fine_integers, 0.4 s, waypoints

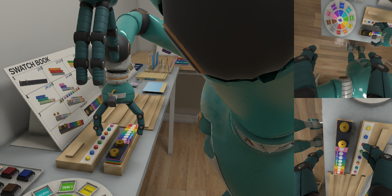R 406 34 100, 1 0 -100, 100 6 1, 100, tips 0 -59 145, 12 57 146, -12 58 147. L 375 250 346, 0 0 -100, 0 -100 0, 126, tips 0 75 145, 12 -74 147, -12 -74 147. Base. Camera 266 624 431, 9 -93 -36, -99 -10 0
40566,3360,9951,21463,22896,62,10009,0,-5947,14542,1151,5721,14643,-1151,5824,14670,37532,24999,34571,31396,-1,45,12610,0,7513,14545,1152,-7407,14654,-1152,-7408,14653,0,0,0

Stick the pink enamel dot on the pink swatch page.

41281,1265,9960,22460,21906,71,7245,0,-4879,14560,1152,3809,13850,-1151,3930,14076,37528,24994,34572,31412,1,20,12610,0,7515,14544,1151,-7407,14654,-1151,-7407,14654,-10,-20,4
